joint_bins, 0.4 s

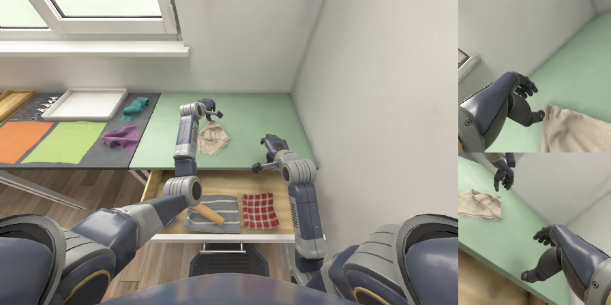R joints -33 -2 26 122 -1 -63 2, 474 -152 908, 34 3 -94, 94 10 34, 80, tips 15 0 124, 21 94 126, 3 95 125, -13 95 122, -27 94 107. L joints -18 48 23 53 -2 -43 -18, 743 93 883, 33 -7 -94, -92 20 -34, 44, tips 14 -18 124, 21 -77 126, 4 -76 125, -13 -77 121, -28 -79 109. Torso joints 575. Base. Head 0 54. Camera 106 0 1426, 58 0 -81, 0 -100 0

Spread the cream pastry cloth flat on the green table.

118 129 116 121 109 134 147 227 128 126 128 128 131 128 129 130 128 129 130 128 127 129 127 131 116 128 153 143 112 116 136 128 132 128 128 125 128 128 125 128 128 125 128 128 125 128 128 128 128 128 128 128
